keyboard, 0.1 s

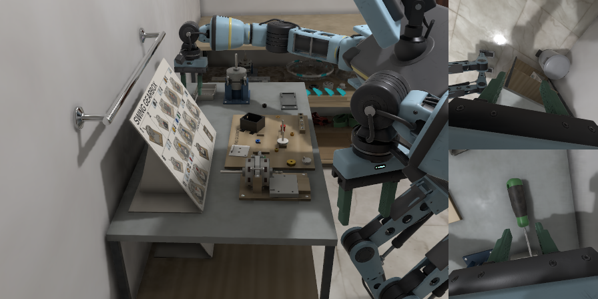R -138 646 1506, -2 99 -13, -99 0 14, 44. L 219 489 604, 1 100 0, -97 1 -24, 64. Base. Camera 721, -2 51 86, 100 3 0

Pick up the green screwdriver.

R> f10 s3
